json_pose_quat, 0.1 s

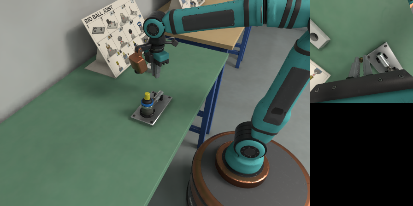R 505 128 907, 1 -1 -100, -95 31 -1, 11. Camera 12 867 1506, 42 -63 -65, -83 -56 1
{"arm": {"position": [0.505, 0.128, 0.907], "rotation": [0.000, -0.587, 0.809, -0.005], "gripper": 0.011}}

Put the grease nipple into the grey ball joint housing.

{"arm": {"position": [0.473, 0.183, 0.912], "rotation": [0.000, -0.650, 0.760, 0.000], "gripper": 0.000}}
